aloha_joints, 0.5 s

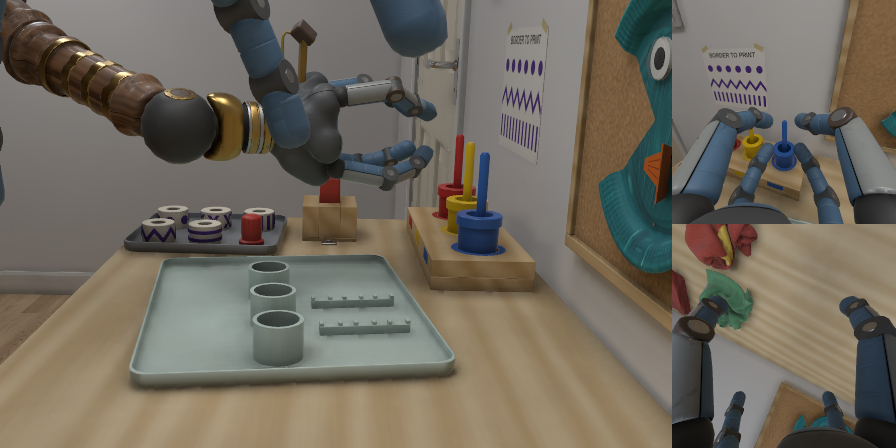R joints 71 40 -92 111 22 -94 -49, 659 -337 270, 33 -17 -93, 18 98 -11, 195, tips 0 -110 179, 109 0 179, 0 109 179, -109 0 179. L joints -57 -10 33 83 -93 -57 -118, 675 288 197, 84 54 -3, 40 -58 71, 50, tips 0 35 179, 35 0 179, 0 -35 179, -34 0 179. Torso joints 585. Base. Camera 800 -608 296, -23 94 -24, 97 24 2
[-0.991, -0.166, 0.569, 1.446, -1.620, -0.988, -2.056, 0.26, 0.000, 0.035, 0.179, 0.035, 0.000, 0.179, 0.000, -0.035, 0.179, -0.034, 0.000, 0.179, 1.239, 0.701, -1.613, 1.944, 0.392, -1.635, -0.852, 1.00, 0.000, -0.110, 0.179, 0.109, 0.000, 0.179, 0.000, 0.109, 0.179, -0.109, 0.000, 0.179, 0.585, 0.000, 0.000, 0.000]

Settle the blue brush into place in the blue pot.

done
